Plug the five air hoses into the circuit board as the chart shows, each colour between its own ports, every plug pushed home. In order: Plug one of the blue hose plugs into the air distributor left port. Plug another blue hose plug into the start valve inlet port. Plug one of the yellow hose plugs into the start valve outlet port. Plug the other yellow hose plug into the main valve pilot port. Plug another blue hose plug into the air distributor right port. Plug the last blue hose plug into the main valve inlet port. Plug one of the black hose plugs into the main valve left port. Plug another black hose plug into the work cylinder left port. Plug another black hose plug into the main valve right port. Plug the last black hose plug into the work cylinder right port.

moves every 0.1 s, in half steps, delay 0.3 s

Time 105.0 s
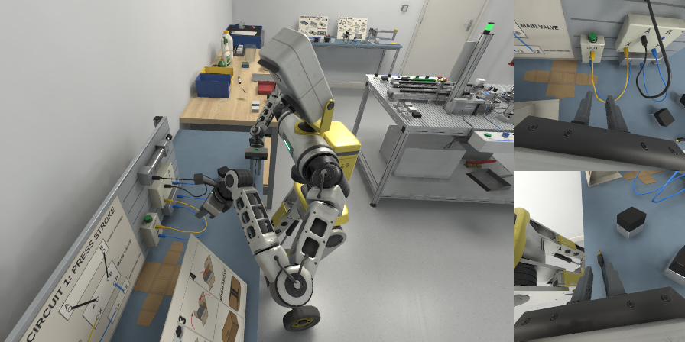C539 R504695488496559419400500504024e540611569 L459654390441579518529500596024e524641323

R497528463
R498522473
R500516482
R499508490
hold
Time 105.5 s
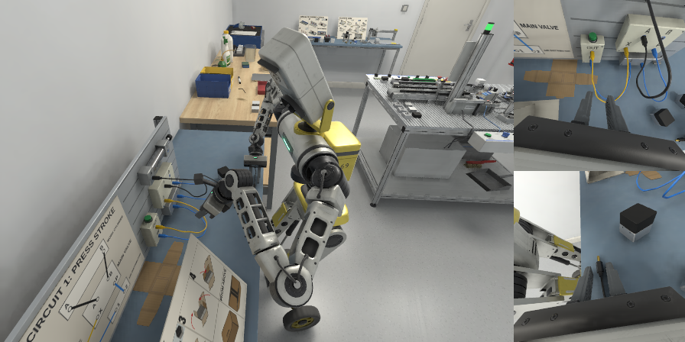C539 R503702478497559419400500504024e525619569 L459654390441579518529500596024e524641323

hold
hold
R501500502503500500476
hold
R500500500500500500500
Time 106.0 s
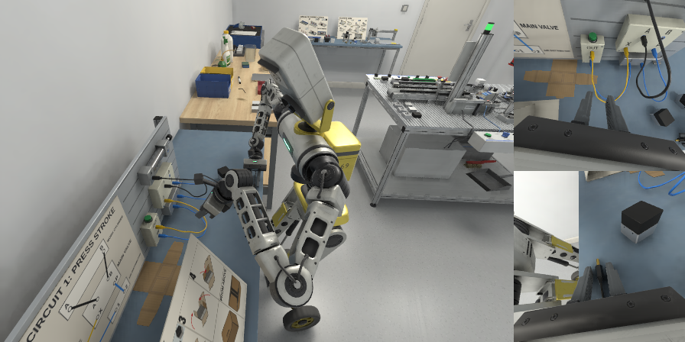C539 R502703476497559420400500504024e522620569 L459654390441579518529500596024e524641323

hold
hold
hold
R494474500
R487448503500498500500
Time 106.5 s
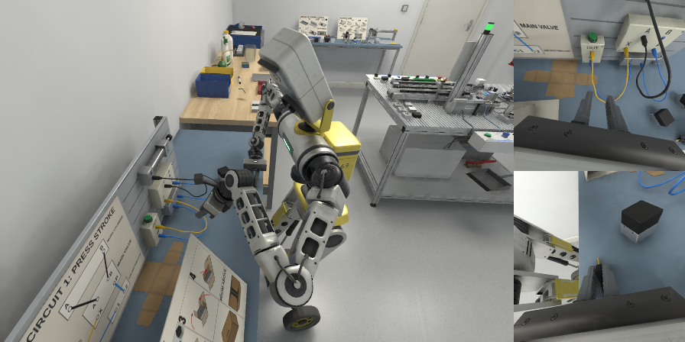C539 R502703476497560420400500504012e522620569 L459654390441579518529500596024e524641323

R477426507500498500500
R464410510500498500500
R455402513500496500500
R450398512
R445396513500498500500
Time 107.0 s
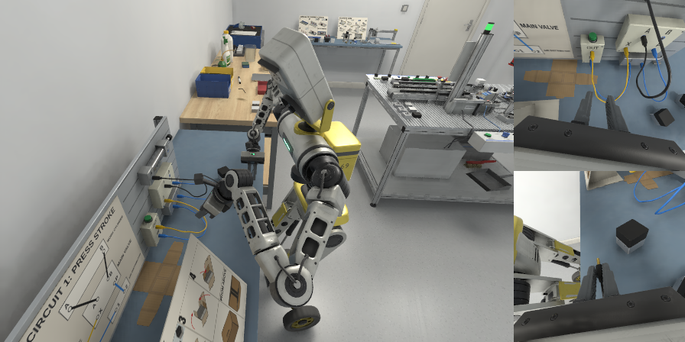C539 R497688478498560420400500503012e533613570 L459654390441579518529500596024e524641323

R442396513
R438398511
R435400511
R434400510500502500500
R434398510500504500500
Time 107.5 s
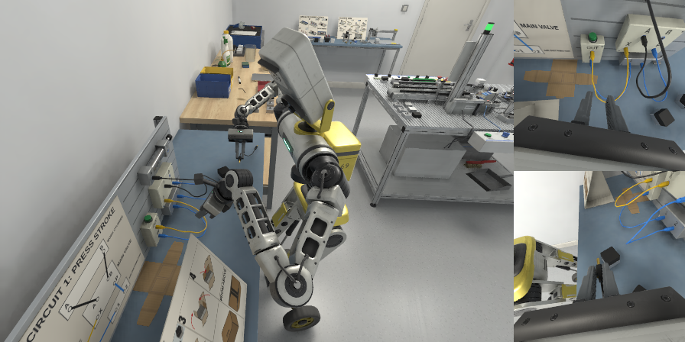C539 R483661482499561421400500501012e538611569 L459654390441579518529500596024e524641323

R432400507497506500500
R430402505497510500500
R426404501500514500500
R424406498500520500500
R421414492498528501500
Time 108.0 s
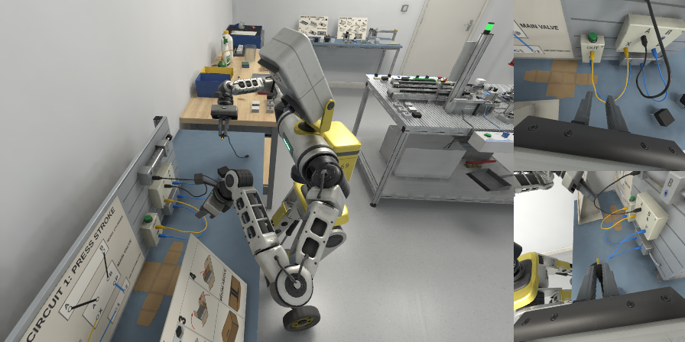C539 R464634485495562421400500506012e524615569 L459654390441579518529500596024e524641323

R422424486498536501500
R428444478498544501500
R434462473498548501500
R447482469497550503500
R457502466497550503500
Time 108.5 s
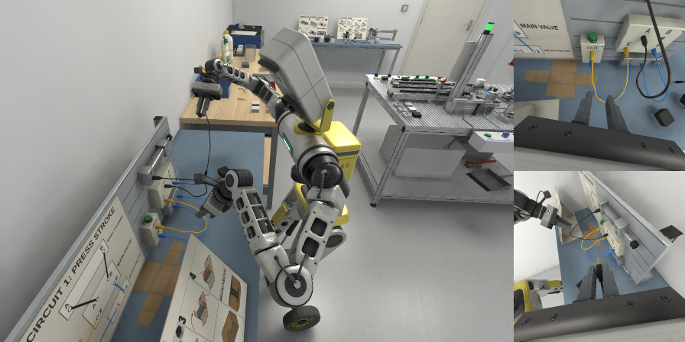C539 R444613482473562426406500534012e504616563 L459654390441579518529500596024e524641323

R469522461498550501500e473490484
R479536457500550500500
R489548454498550501500 L500500500
R496558450498548501500
R503566449500546500500
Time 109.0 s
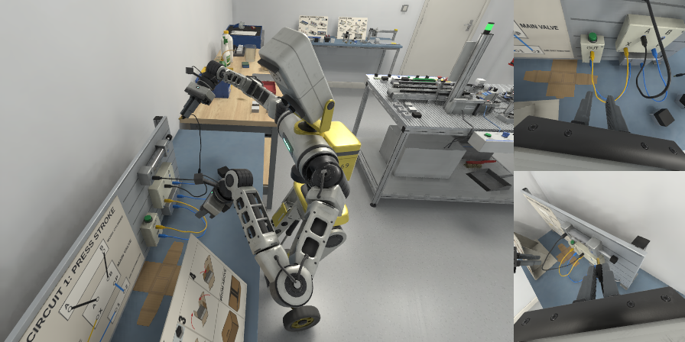C539 R433614472442561446432500573012e495614558 L459654390441579518529500596024e524641323

R509570447499544498500
R514572443497542500500
R517576440500542500500
R518578439500540500500e426516382
R516580439499538498500e440502382
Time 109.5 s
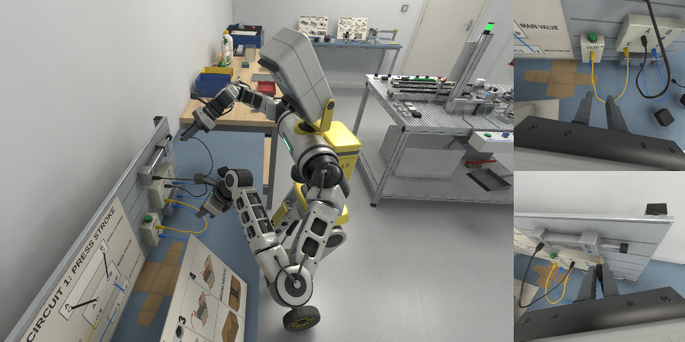C539 R434633457425560474467500595012e476617542 L459654390441579518529500596024e524641323

R504576446499534498500e458486391
R490568455500528500500e472478407
R478550472500518500500e485476447
R471532485499508498500e496478474
R480516496e501488492
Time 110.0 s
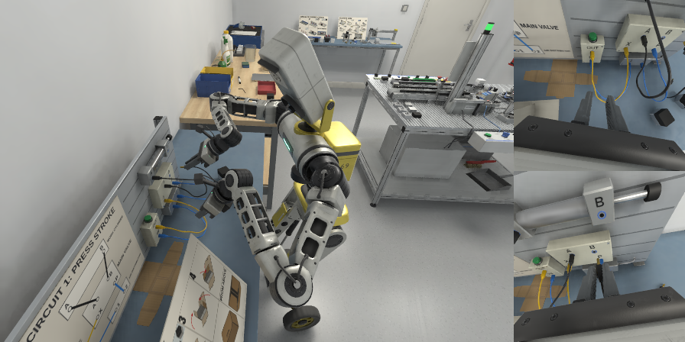C539 R436653442420560500500500600012e461616511 L459654390441579518529500596024e524641323

R493504498
hold
hold
hold
hold
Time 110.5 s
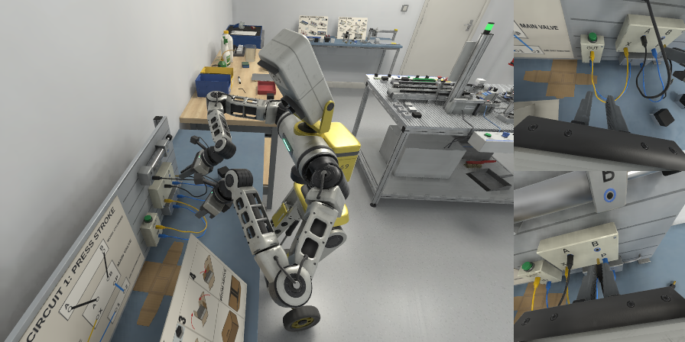C539 R432658440420561503504501600012e461614508 L459654390441579518529500596024e523641323

hold
R487500503500502500500
R474500504
R471500504503502500500
R474500501
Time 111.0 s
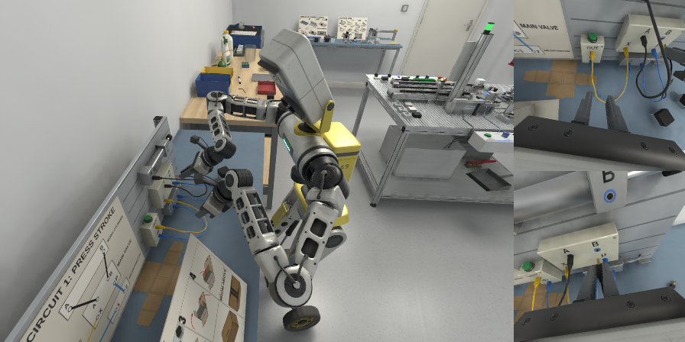C539 R431658440420561503505500600012e461614508 L459654390441579518529500596024e523641323

R474498501500500500500
R476498503
R473496502
R470498502500500506500
R471500504499500508500
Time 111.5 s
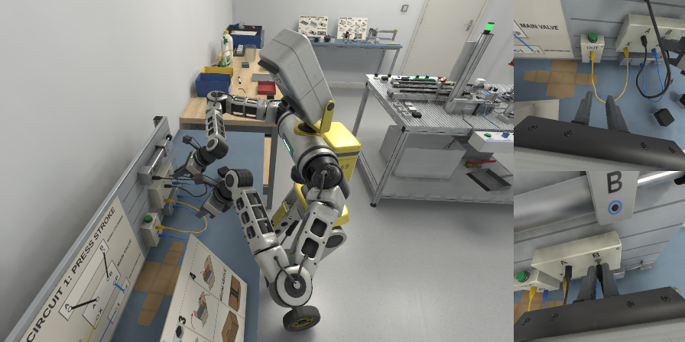C539 R425658441421562504505499600012e461614509 L459654390441579518529500596024e523641323

R469502504499502508500
R469502504499502508500
R476502503
hold
R479502503
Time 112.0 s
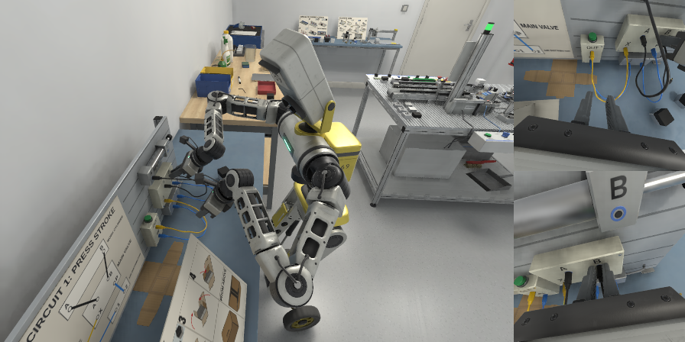C539 R422658441420560504505499600013e461614509 L460654390441579518529500596024e523641323

R489500502500502503500
R498498501499502498500
R501498502
hold
hold
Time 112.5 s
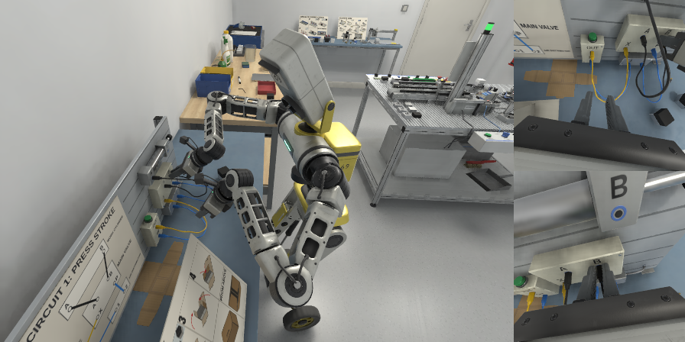C539 R422658441420560504505499600012e461614510 L459654390441579518529500596024e523641323

R500498503500500500512
hold
hold
R502500499
R509488498 L504492510500504500500
R519464497 L511478530502508499500
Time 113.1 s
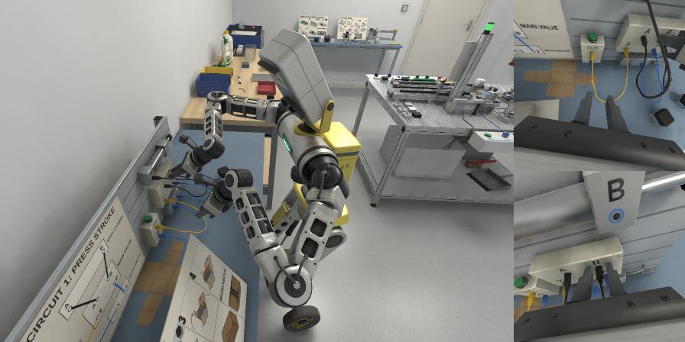C539 R422658441420560504505500600024e461614510 L459654390441579518529500596024e523641323

R530452513500494497500e508466525 L519464555500514497500
R537458542499482490500 L523456578499522498500
R532480573498470483500 L523464599499524498500
R522510592500464479500 L518484612500524500500
R509530601501466480500 L506508617501520502500
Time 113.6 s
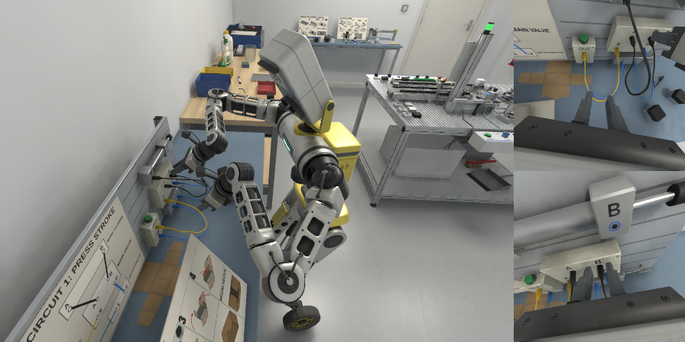C539 R427650443421562501501500600024e464609517 L462649399443579523537500593024e513639328

R495538607502468485500 L496532615501516502500
R484542609501468489500e609522607 L489546613501514502500
R476544609502468490500 L484550609503514503500
R470540609502468493500 L480550608502516506500
R470538609503468495500 L476550609503518503500
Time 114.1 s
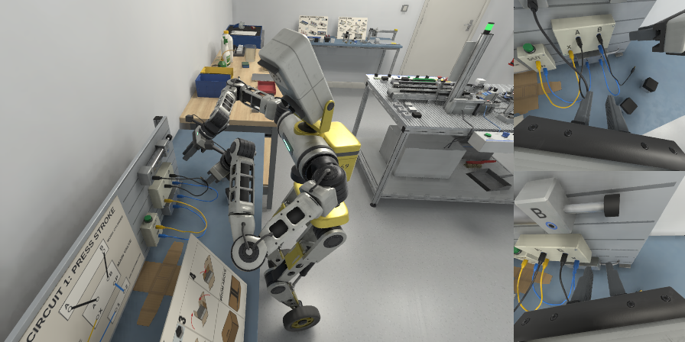C539 R430655469436574479471501596024e487614553 L464650429448579533554500584024e495641350

R473534606505468496500 L473554606503520503500
R478532599506472498500 L471566597504522505500
R483524581507478499500 L469578586505524503500
R489518560504482499500 L467588574504522502500
R493512538503488500500 L466590564504518502500
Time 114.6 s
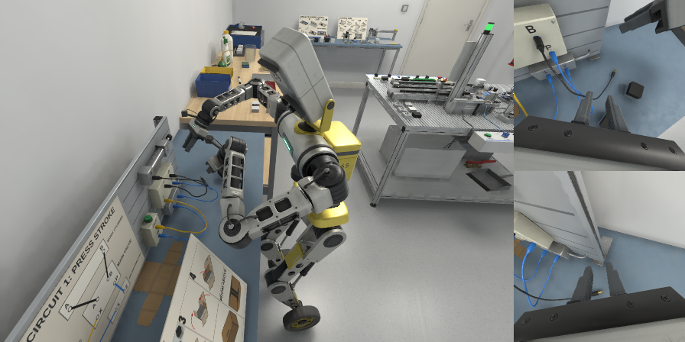C539 R422666499449578464445502583024e507618564 L458664459452577542567501574024e490647369

R497504518 L468584555504514502500
R500500503 L470570542504508502500
L477554531501504502500
L485536519
hold
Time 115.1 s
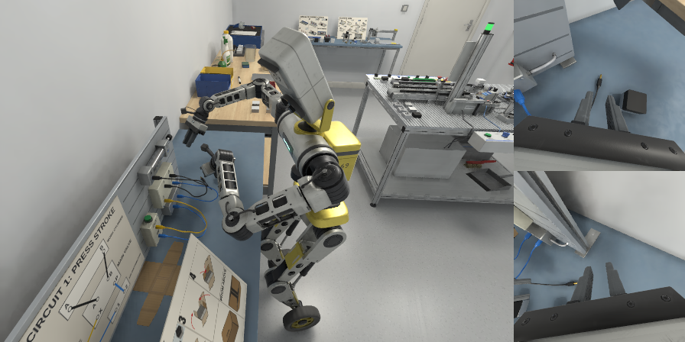C539 R420669510453579460436500577024e509618565 L449686478460575552579500561024e492655381

L496504498
hold
L499500498
hold
hold
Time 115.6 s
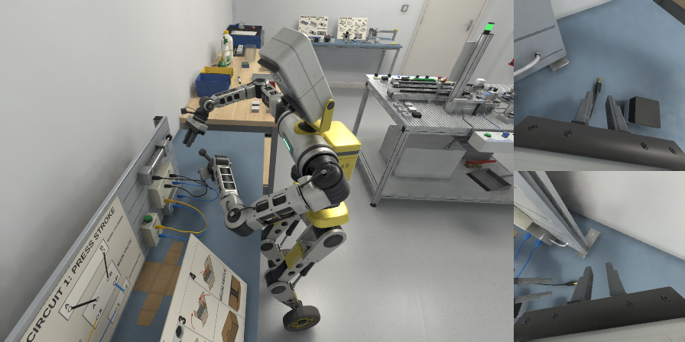C539 R420669510453579461436500577024e509618565 L446692481460575553580500561024e492656384

L488522513501502502500
L475544527
L475546529
L480536526
L487526519
L492518512
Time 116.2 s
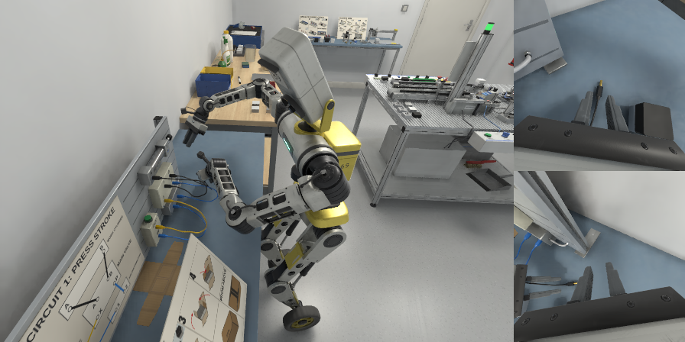C539 R420669510453579461436500577024e509618565 L442699485460574553580500560024e493658390

L495508507
L498502501502500499500
hold
hold
L500500500500500500476
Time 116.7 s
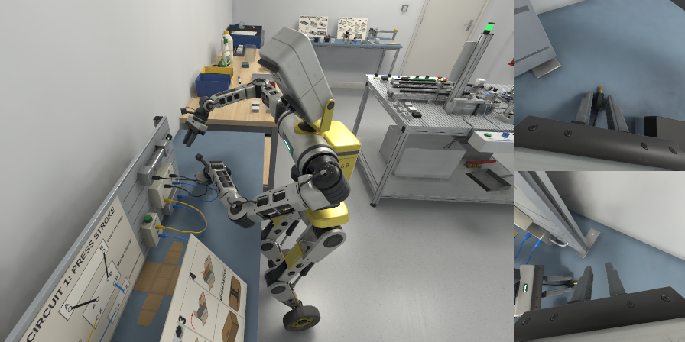C539 R420669510453579461436500577024e509618565 L440704488460574554580500560024e494658394

hold
hold
hold
hold
hold
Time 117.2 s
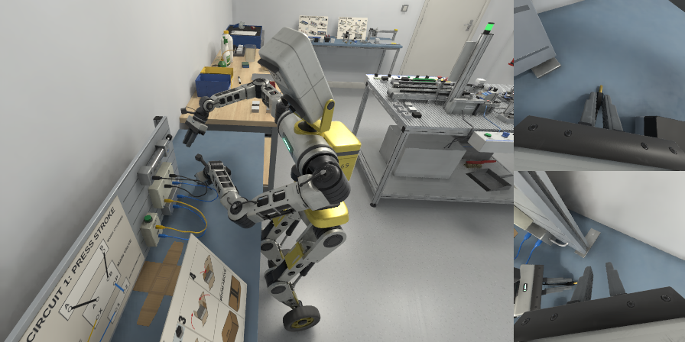C539 R420669510453579461436500577024e509618565 L440704488460574554580499560012e494658394

L499478496
L501452489
L506432473500498500500
L511422458502496499500
L514416443500494497500
L513416433499492496500
L510416430496488493500
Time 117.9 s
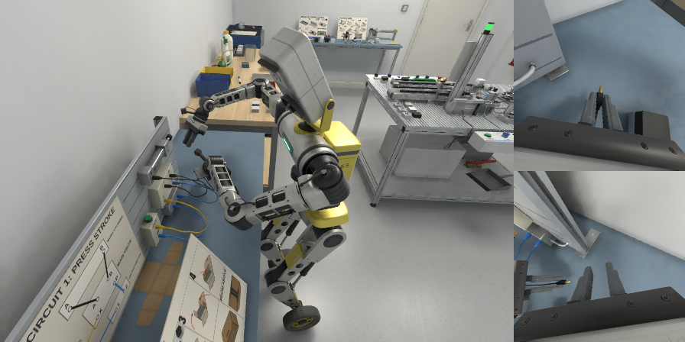C539 R420669510453579461436500577024e509618565 L441690483459574554579499561012e491654386

L507416432491484489500
L501416441488476489500
L498416449488470489500
L500416455492464494500
L503416458497460500500
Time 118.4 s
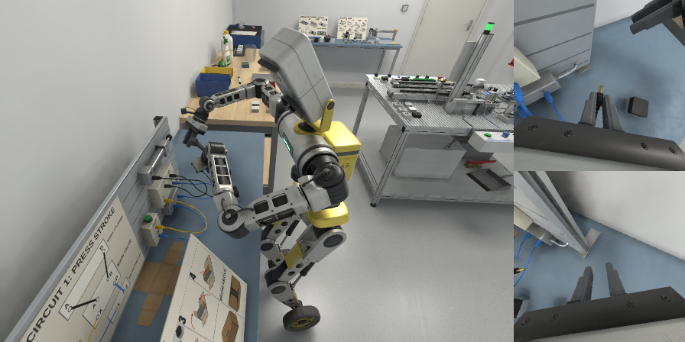C539 R420669510453579461436500577024e509618565 L444667465457579544570498572012e487644374

L501420462501458504500
L498426467502458506500
L492434473502456509500
L487442476501454510500e490446516
L476452481501458510500e492436515
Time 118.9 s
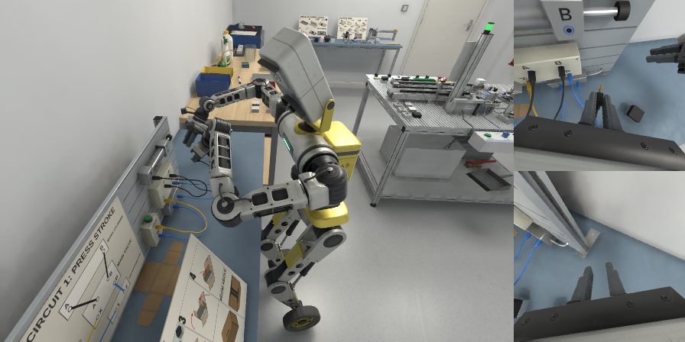C539 R420669510453579461436500577024e509618565 L444645453445580525539499592012e484632375

L463464485501466507500e494438511
L455484491501478504500e498454510
L458498497500490503500e500478506
L476502500500496503500
hold
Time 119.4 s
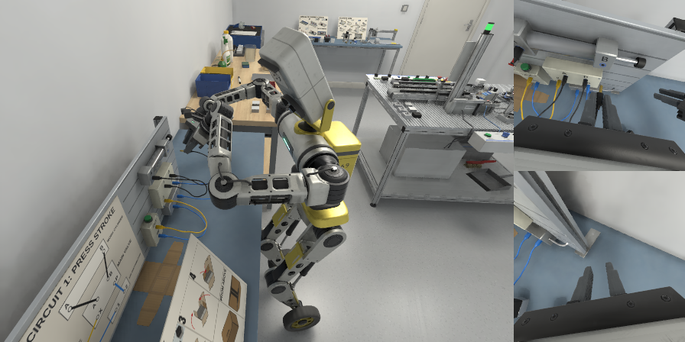C539 R420669510453579461436500577024e509619565 L436634449434575504506499600012e482617379

hold
L500500500
hold
hold
L486500502
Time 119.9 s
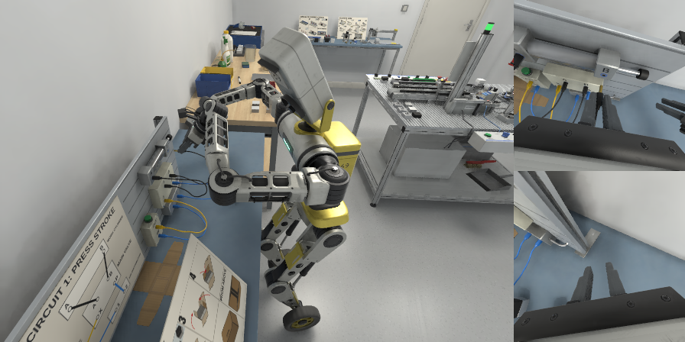C539 R420669510453579461436500577024e509618565 L433635449433574503504500600012e482616380

L473500502
L470498502
L473498502
L476498503
L477500501
L474498501
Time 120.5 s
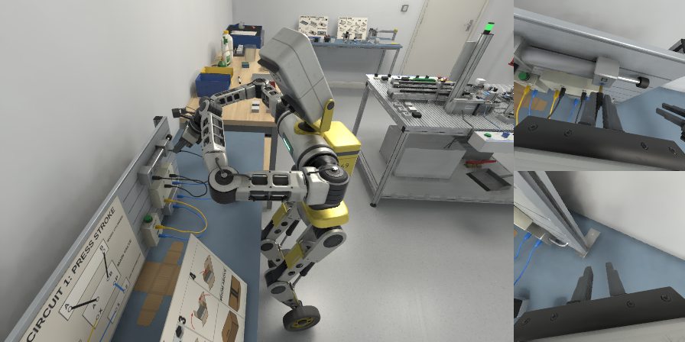C539 R420669510453579461436500577024e509618565 L427634449434575503504500600012e482616381

L472500501
L472500501501500507500
L467502499501500510500
L467504499502500511500
L473504500
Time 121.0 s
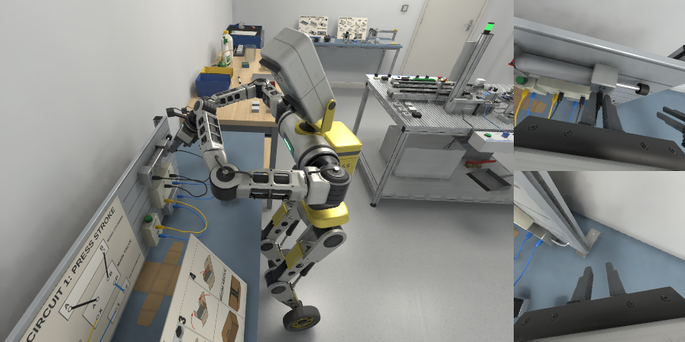C539 R421668510452579461436499577024e509618565 L424635449435576503504500600012e482615383

L476504500
L479504500
L489502499500500503500
L499500498500500500500
L502500499
